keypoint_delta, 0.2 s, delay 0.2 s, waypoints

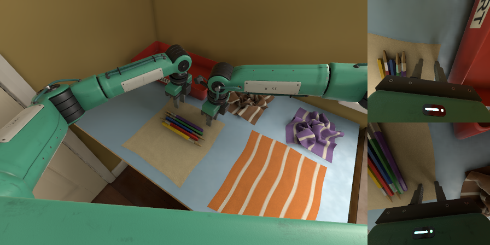R 110 559 416, 0 100 1, 62 0 79, 30. L -18 559 508, 0 100 0, 58 0 81, 30. Base. Head 4 54. Camera 573, 0 81 58, 100 0 0

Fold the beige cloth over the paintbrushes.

R498503497504500504496500495 L499501498495500494502500504 B500500499
